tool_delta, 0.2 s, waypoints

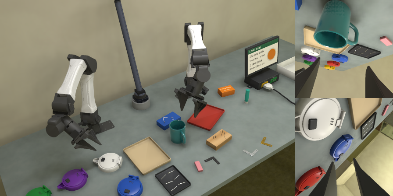R -288 964 1006, 70 61 -37, 71 -60 37, 31. L 124 929 1161, -47 75 -47, 71 0 -71, 75. Camera 1086, -4 58 81, 100 7 0

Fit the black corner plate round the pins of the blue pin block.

R496534538491507473499 L525449494
